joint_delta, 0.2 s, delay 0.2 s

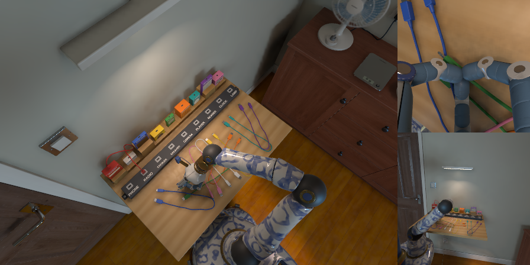R joints 96 45 94 124 -19 55 112, 402 -29 27, 13 49 -86, -22 -84 -50, 2, tips 0 -10 130, 8 2 132, -9 3 132. Torso joints 394. Base. Camera 236 71 1052, 26 -29 -92, -73 -68 0

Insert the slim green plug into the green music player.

R511500531481508531511498t500504498i488496492m512496492 T501 B500500500
